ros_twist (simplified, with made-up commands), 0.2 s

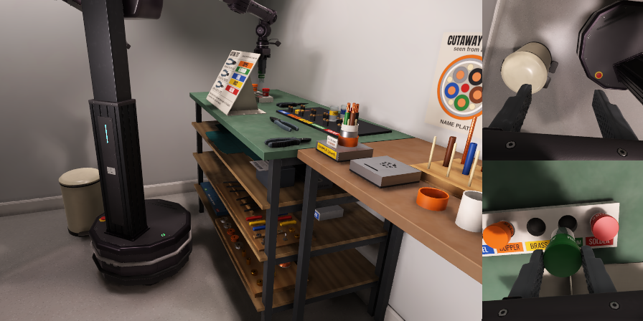R 558 -449 1009, 0 0 -100, -74 -67 0, 40. L 233 285 982, 0 0 -100, -50 -87 0, 66. Base. Camera -1234 -1064 1187, 87 35 -35, 38 -92 2

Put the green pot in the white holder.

right_twist: {linear: {x: -0.018, y: -0.015, z: -0.115}, angular: {x: 0.00, y: 0.00, z: 0.00}}
right_gripper: {position: 0.001}
left_twist: {linear: {x: 0.001, y: 0.001, z: -0.002}, angular: {x: 0.00, y: 0.00, z: 0.00}}
left_gripper: {position: 0.066}
cmd_vel: {linear: {x: 0.000, y: 0.000}, angular: {z: 0.00}}
